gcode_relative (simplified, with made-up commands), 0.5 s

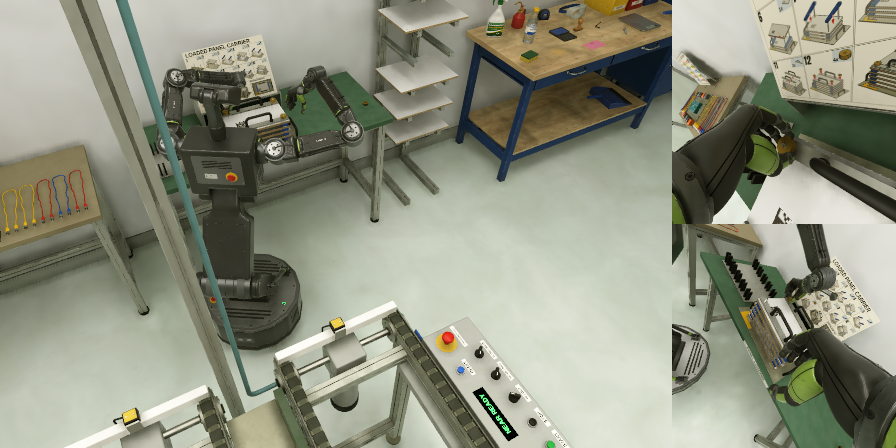R 339 -267 1171, 1 1 -100, 43 90 1, 46, tips 15 16 124, 21 78 125, 4 78 125, -13 78 122, -28 80 109. L 525 125 1020, 0 0 -100, -17 -99 0, 17, tips 14 -31 124, 27 -61 125, 4 -64 126, -13 -58 121, -27 -60 109. Base. Camera -1540 -605 2442, 68 6 -73, 8 -100 -1

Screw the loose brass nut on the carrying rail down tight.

T1 G91 G1 X-0.6 Y1.1 Z0.4 A0.0 B0.0 C0.0 S46.6
T2 G91 G1 X-1.0 Y-1.3 Z-0.5 A0.1 B-0.1 C-23.7 S2.1
